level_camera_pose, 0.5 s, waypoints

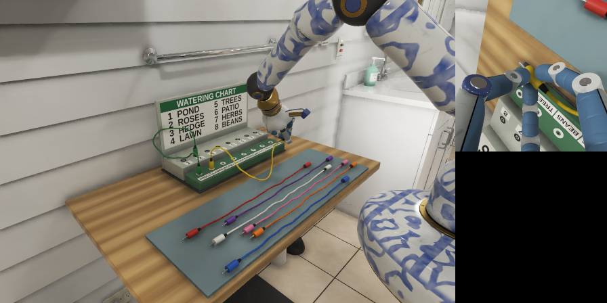R 189 350 881, 42 77 49, -65 63 -43, 9, tips 0 -10 146, 13 6 146, -12 6 146. Base. Camera 446, -1 42 91, 100 1 0
R547588470542577549435563457009t500500500i500500500m500500500 B500500500

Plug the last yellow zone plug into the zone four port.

R537591470538575555438564455000t500499500i492500497m507499497
